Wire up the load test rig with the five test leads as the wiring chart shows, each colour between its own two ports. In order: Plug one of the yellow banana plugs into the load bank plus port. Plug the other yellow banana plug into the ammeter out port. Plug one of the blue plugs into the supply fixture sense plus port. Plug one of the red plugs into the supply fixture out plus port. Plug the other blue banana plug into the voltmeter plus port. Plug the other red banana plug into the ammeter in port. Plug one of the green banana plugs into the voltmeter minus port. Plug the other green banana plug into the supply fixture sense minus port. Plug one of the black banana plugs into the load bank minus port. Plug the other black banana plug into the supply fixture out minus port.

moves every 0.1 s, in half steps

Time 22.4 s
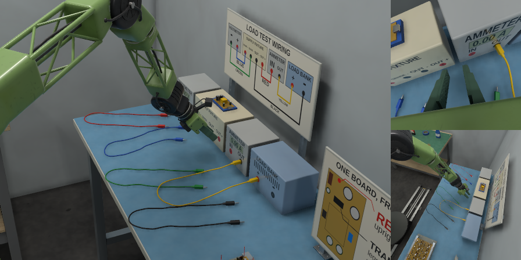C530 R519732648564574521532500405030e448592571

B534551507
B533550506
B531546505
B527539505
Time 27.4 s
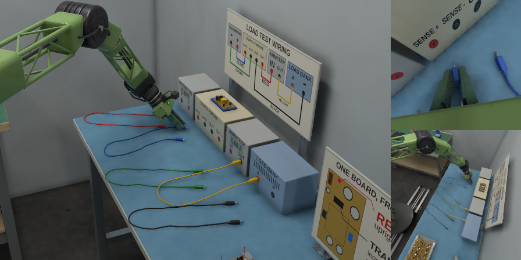C530 R494750690567574493490500401018e419623618

hold
hold
hold
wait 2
R498478499
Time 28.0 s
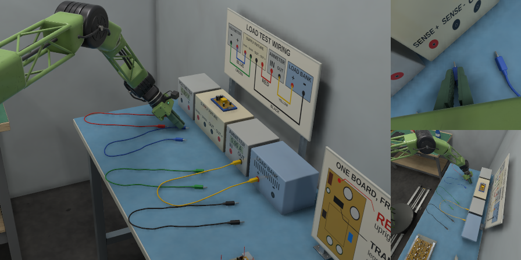C530 R494750690567574493490500401010e419623618

R496458499
R498454499500490500500
R499468502500478500500
R501480503500468500500
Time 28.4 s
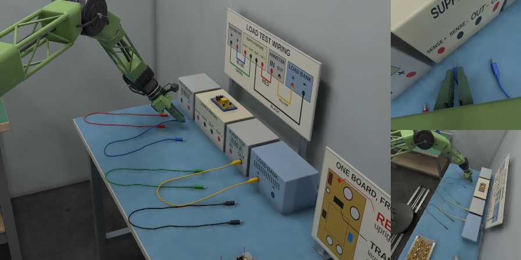C530 R494742690568574498498500400010e419612617

R500486504500464500500
R503494503500464500500
R504496501500464500500
R504498500500464500500
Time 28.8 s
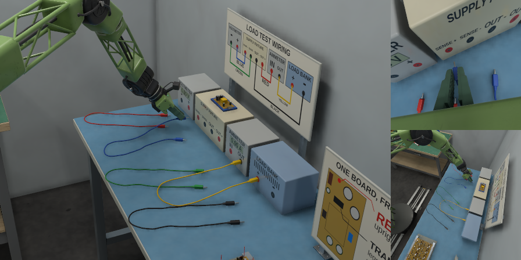C530 R494740691566573517525500403010e422603614

R506500502499466502500
R514506503499478502500
R523512502502490501500
R516512502
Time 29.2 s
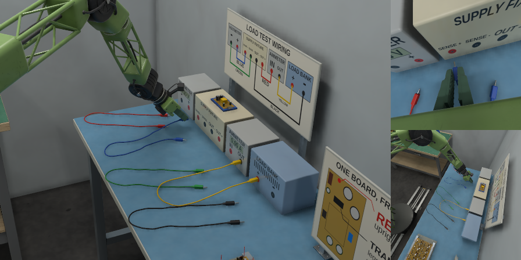C530 R497741691561574528542500409010e427602611

hold
hold
hold
hold
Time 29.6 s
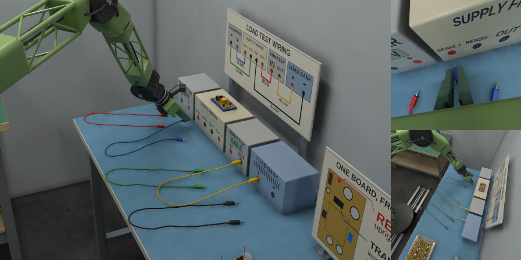C530 R497742691561574528542500409010e428603611

hold
hold
hold
R511500506
R520502510501498498500
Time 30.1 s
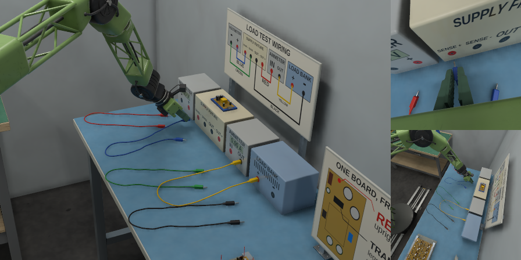C530 R498741692562574528542500409010e428603611

R520502510
R518500509
R520500510501500498500
R522502509
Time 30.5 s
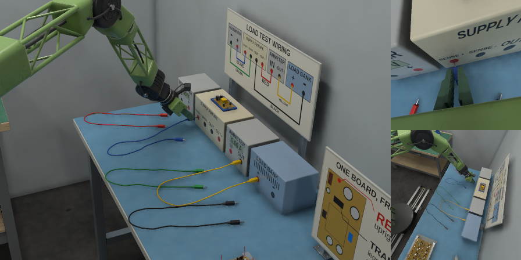C530 R503742694562573529543500409010e430606611

R524500511501500496500
R527500513
R522498509499500502500
R518498509498500506500
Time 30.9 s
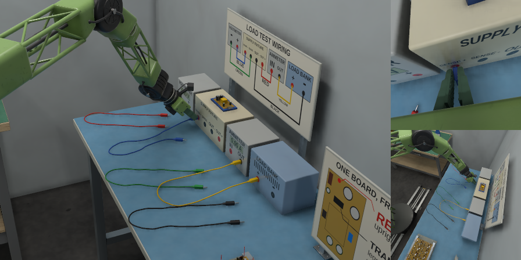C530 R505742695562573529542499409010e432608610

R504498501
R498498499503500497500
R496498499
hold
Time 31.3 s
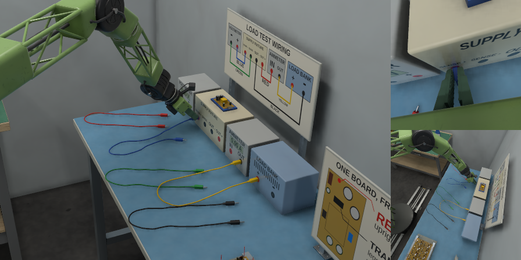C530 R506742696561574529543501410010e432608610

hold
R499498497498500499512
hold
hold
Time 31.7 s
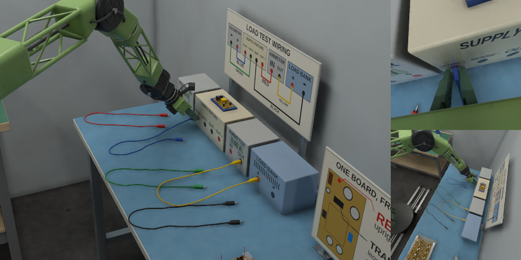C530 R505742695561574529543500410022e432608610

hold
R496492499
R493474497
R474460494500506500500
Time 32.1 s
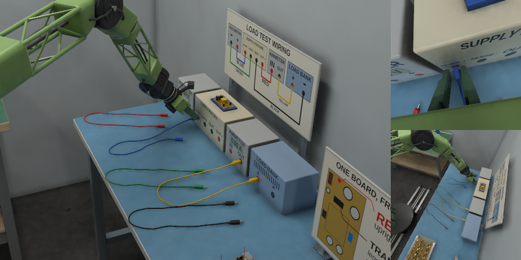C530 R505739695561574529543500410022e431605610

R449460493500514500500
R427470496499522502503
R416486496499528502500
R412500496499534502505
